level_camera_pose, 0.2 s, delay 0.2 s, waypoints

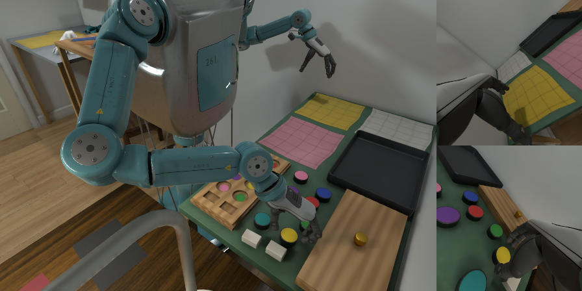R 166 518 358, 0 100 0, 94 0 -34, 52, tips 15 13 124, 21 81 126, 4 80 125. L 408 408 1052, 0 100 0, -84 0 54, 96, tips 15 12 123, 21 -106 124, 4 -106 125. Base. Camera 552, 0 60 80, 100 1 0
R541629339500600500594500466052t500500500i500500500m500500500 L602602513500600500416500554096t500500500i500500500m500500500 B500500500

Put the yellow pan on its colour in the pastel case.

R541633339500600500594500466052
